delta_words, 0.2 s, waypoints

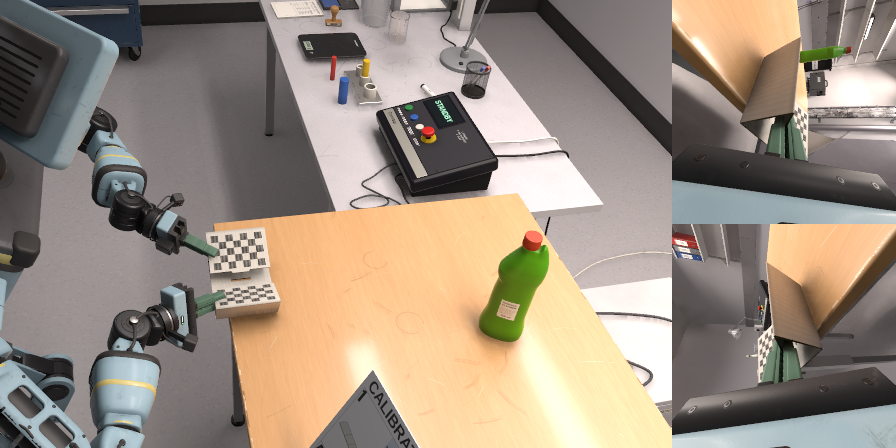R -151 1108 961, 70 24 68, 9 91 -40, 2. L -181 1105 1091, 92 23 -32, 9 -91 -41, 2. Base. Camera 1154, 6 67 74, 100 -8 0

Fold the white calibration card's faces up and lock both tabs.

R left 2 down 6 away 6 tipnear 9 tipright 1 close 2 L right 2 down 4 near 7 tipaway 8 tipleft 2 close 2 B500500500
